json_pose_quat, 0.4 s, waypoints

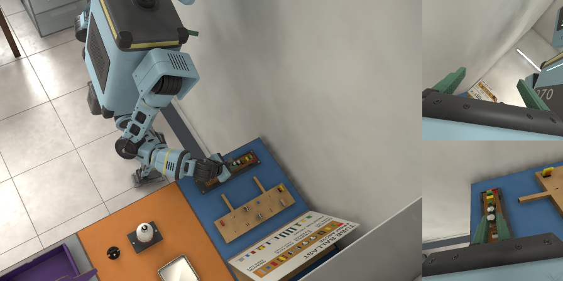R 253 -495 859, 79 13 -60, 16 -99 0, 16. L 253 93 1030, 45 -75 49, -83 -14 54, 110. Base. Camera -294 -1039 2464, 28 38 -88, 92 -38 13
{"right": {"position": [0.253, -0.495, 0.859], "rotation": [0.035, -0.892, -0.074, -0.444], "gripper": 0.016}, "left": {"position": [0.253, 0.093, 1.030], "rotation": [0.648, 0.498, -0.090, 0.569], "gripper": 0.110}, "base": [0.000, 0.000, 0.000]}

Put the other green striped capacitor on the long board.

{"right": {"position": [0.253, -0.496, 0.857], "rotation": [0.033, -0.893, -0.070, -0.444], "gripper": 0.000}}
